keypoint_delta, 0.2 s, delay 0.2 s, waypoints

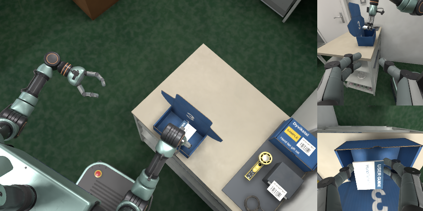R 91 1299 240, 17 97 15, -75 2 66, 66, tips 0 -45 145, 12 37 147, -12 37 146. L -269 1278 454, 84 30 -45, -51 14 -85, 40, tips 0 29 145, 12 -28 147, -12 -28 146. Base. Camera 2234, 0 96 28, 100 0 0

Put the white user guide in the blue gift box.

R508502497488502510510500491t500509499i500493499m500492499 L508498497497503496502501504t500500500i500500500m500500500 B500499500
